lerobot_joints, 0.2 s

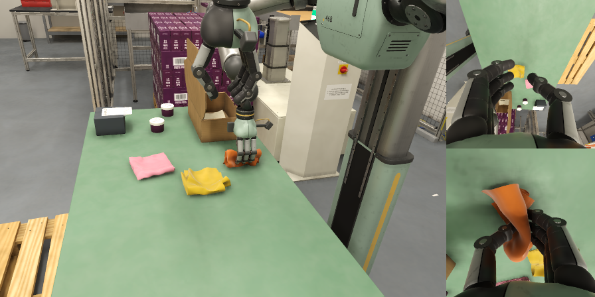R joints 73 28 -116 113 -58 -26 80, 351 -85 26, 0 9 -100, 0 100 9, 6, tips 0 -13 144, 23 9 146, 0 10 147, -23 10 147. L joints 135 45 -130 101 -73 34 -39, 529 282 399, -2 -13 -99, 100 -1 -1, 23, tips 0 21 145, 23 -19 147, 0 -19 146, -23 -19 146. Torso joints 893. Base. Camera 681 826 587, -24 -84 -48, -97 25 4
{"right_j1.pos": 73.4, "right_j2.pos": 27.9, "right_j3.pos": -115.8, "right_j4.pos": 113.1, "right_j5.pos": -57.9, "right_j6.pos": -26.0, "right_j7.pos": 80.1, "right_grip.pos": 4, "right_thumb_x.pos": 0.0, "right_thumb_y.pos": -13.2, "right_thumb_z.pos": 144.2, "right_index_x.pos": 23.0, "right_index_y.pos": 9.2, "right_index_z.pos": 146.1, "right_middle_x.pos": 0.0, "right_middle_y.pos": 10.1, "right_middle_z.pos": 146.8, "right_ring_x.pos": -23.0, "right_ring_y.pos": 10.1, "right_ring_z.pos": 146.8, "left_j1.pos": 135.2, "left_j2.pos": 44.6, "left_j3.pos": -130.1, "left_j4.pos": 101.0, "left_j5.pos": -72.7, "left_j6.pos": 34.4, "left_j7.pos": -39.3, "left_grip.pos": 18, "left_thumb_x.pos": 0.0, "left_thumb_y.pos": 21.2, "left_thumb_z.pos": 144.5, "left_index_x.pos": 23.0, "left_index_y.pos": -18.8, "left_index_z.pos": 146.5, "left_middle_x.pos": 0.0, "left_middle_y.pos": -19.5, "left_middle_z.pos": 146.3, "left_ring_x.pos": -23.0, "left_ring_y.pos": -19.1, "left_ring_z.pos": 146.4, "t1.pos": 893.0, "forward.pos": 0.0, "left.pos": 0.0, "turn_left.pos": 0.0}

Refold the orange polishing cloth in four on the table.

{"right_j1.pos": 73.2, "right_j2.pos": 28.0, "right_j3.pos": -116.1, "right_j4.pos": 112.9, "right_j5.pos": -58.0, "right_j6.pos": -26.2, "right_j7.pos": 79.9, "right_grip.pos": 3, "right_thumb_x.pos": 0.0, "right_thumb_y.pos": -12.9, "right_thumb_z.pos": 144.6, "right_index_x.pos": 23.0, "right_index_y.pos": 9.2, "right_index_z.pos": 146.1, "right_middle_x.pos": 0.0, "right_middle_y.pos": 7.6, "right_middle_z.pos": 146.1, "right_ring_x.pos": -23.0, "right_ring_y.pos": 9.9, "right_ring_z.pos": 146.9, "left_j1.pos": 135.2, "left_j2.pos": 44.6, "left_j3.pos": -130.1, "left_j4.pos": 101.0, "left_j5.pos": -72.7, "left_j6.pos": 34.4, "left_j7.pos": -39.3, "left_grip.pos": 18, "left_thumb_x.pos": 0.0, "left_thumb_y.pos": 21.4, "left_thumb_z.pos": 144.6, "left_index_x.pos": 23.0, "left_index_y.pos": -18.9, "left_index_z.pos": 146.5, "left_middle_x.pos": 0.0, "left_middle_y.pos": -19.4, "left_middle_z.pos": 146.3, "left_ring_x.pos": -23.0, "left_ring_y.pos": -18.8, "left_ring_z.pos": 146.4, "t1.pos": 892.9, "forward.pos": 0.0, "left.pos": 0.1, "turn_left.pos": 0.0}
